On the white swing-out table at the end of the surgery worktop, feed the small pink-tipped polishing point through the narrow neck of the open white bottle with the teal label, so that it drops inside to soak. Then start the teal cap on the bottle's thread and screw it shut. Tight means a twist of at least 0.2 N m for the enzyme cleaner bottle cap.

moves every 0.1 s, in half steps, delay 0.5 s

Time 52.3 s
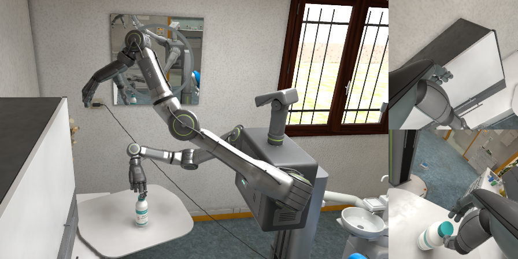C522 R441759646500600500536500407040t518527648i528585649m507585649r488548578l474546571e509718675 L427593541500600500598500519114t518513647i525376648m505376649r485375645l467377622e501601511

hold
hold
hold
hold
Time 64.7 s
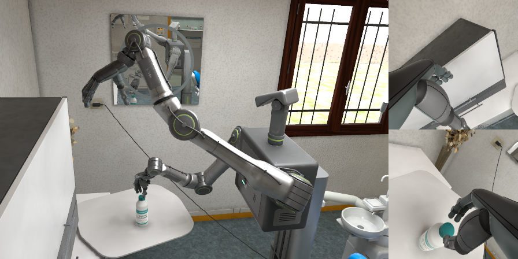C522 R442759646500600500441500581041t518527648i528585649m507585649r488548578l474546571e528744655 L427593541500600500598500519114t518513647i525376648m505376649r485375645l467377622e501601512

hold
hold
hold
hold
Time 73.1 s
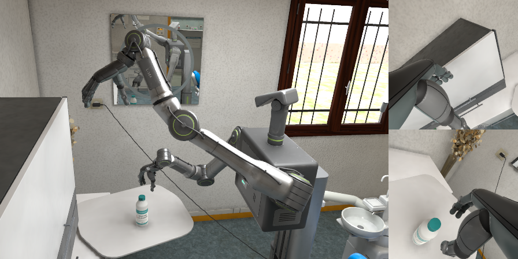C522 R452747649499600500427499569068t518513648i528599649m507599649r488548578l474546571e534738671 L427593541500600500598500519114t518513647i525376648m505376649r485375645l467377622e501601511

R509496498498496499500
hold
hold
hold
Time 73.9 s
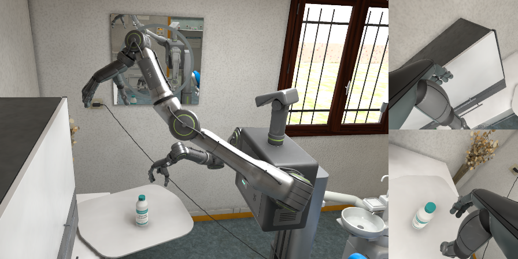C522 R466743653500600500413500549069t518512648i528600649m507599649r488548578l474546571e547725693 L427593540500600500598500519114t518513647i525376648m505376649r485375645l467377622e501601511

hold
hold
hold
hold
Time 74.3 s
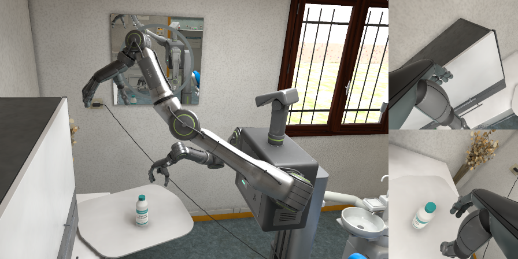C522 R466743653500600500413500548069t518512648i528600649m507599649r488548578l474546571e547725693 L427593541500600500598500519114t518513647i525376648m505376649r485375645l467377622e501601511

hold
hold
hold
hold
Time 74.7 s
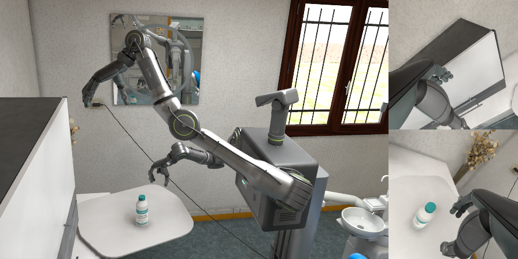C522 R466743653500600500413500548069t518512648i528600649m507599649r488548578l474546571e547725693 L427593541500600500598500519114t518513647i525376648m505376649r485375645l467377622e501601511

hold
hold
hold
hold
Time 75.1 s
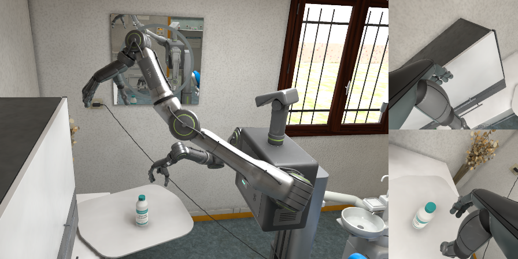C522 R466743653500600500413500548069t518512648i528600649m507599649r488548578l474546571e547725693 L427593541500600500598500519114t518513647i525376648m505376649r485375645l467377622e501601511

hold
hold
hold
hold
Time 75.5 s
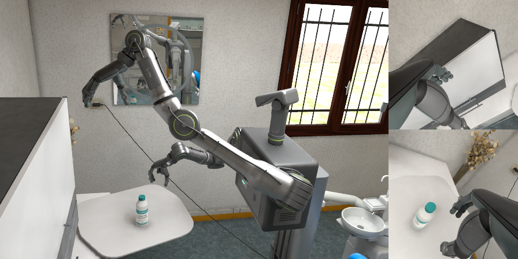C522 R466743653500600500413500548069t518512648i528600649m507599649r488548578l474546571e547725693 L427593541500600500598500519114t518513647i525376648m505376649r485375645l467377622e501601511

hold
hold
hold
hold
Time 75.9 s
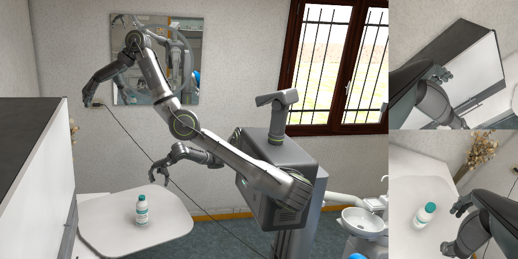C522 R466743653500600500413500548069t518512648i528600649m507599649r488548578l474546571e547725693 L427593541500600500598500519114t518513647i525376648m505376649r485375645l467377622e501601511

hold
hold
hold
hold
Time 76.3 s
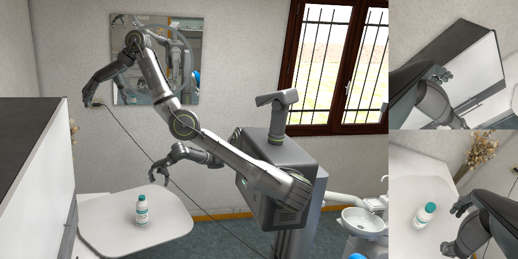C522 R466743653500600500413500548069t518512648i528600649m507599649r488548578l474546571e547725693 L427593541500600500598500519114t518513647i525376648m505376649r485375645l467377622e501601511

hold
hold
hold
hold
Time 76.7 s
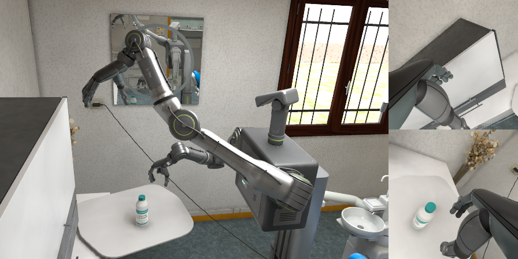C522 R466743653500600500413500548069t518512648i528600649m507599649r488548578l474546571e547725693 L427593541500600500598500519114t518513647i525376648m505376649r485375645l467377622e501601511

hold
hold
hold
hold
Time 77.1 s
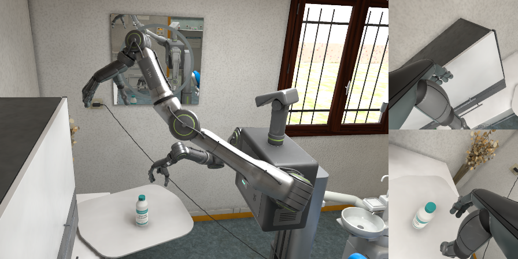C522 R466743653500600500413500548069t518512648i528600649m507599649r488548578l474546571e547725693 L427593541500600500598500519114t518513647i525376648m505376649r485375645l467377622e501601511

hold
hold
hold
hold
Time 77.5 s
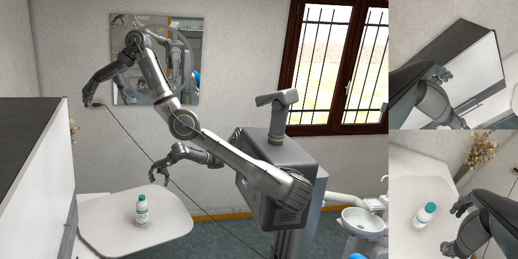C522 R466743653500600500413500548069t518512648i528600649m507599649r488548578l474546571e547725693 L427593541500600500598500519114t518513647i525376648m505376649r485375645l467377622e501601511

hold
hold
hold
hold
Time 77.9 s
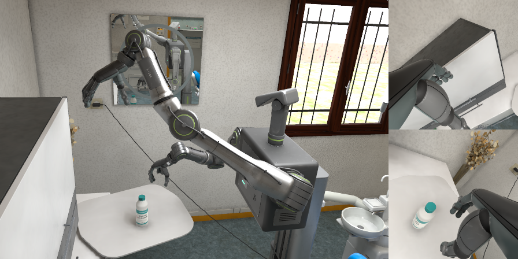C522 R466743653500600500413500548069t518512648i528600649m507599649r488548578l474546571e547725693 L427593541500600500598500519114t518513647i525376648m505376649r485375645l467377622e501601511

hold
hold
hold
hold
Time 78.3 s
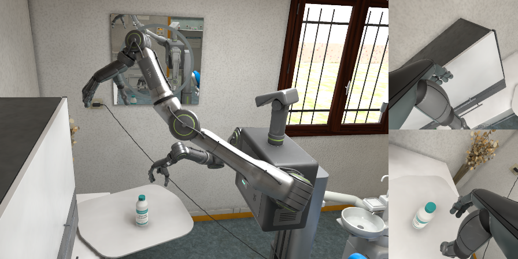C522 R466743653500600500413500548069t518512648i528600649m507599649r488548578l474546571e547725693 L427593541500600500598500519114t518513647i525376648m505376649r485375645l467377622e501601511

hold
hold
hold
hold
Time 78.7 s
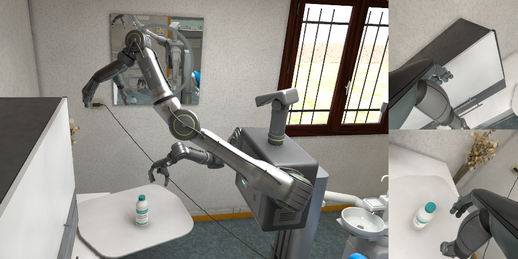C522 R466743653500600500413500548069t518512648i528600649m507599649r488548578l474546571e547725693 L427593541500600500598500519114t518513647i525376648m505376649r485375645l467377622e501601511

done
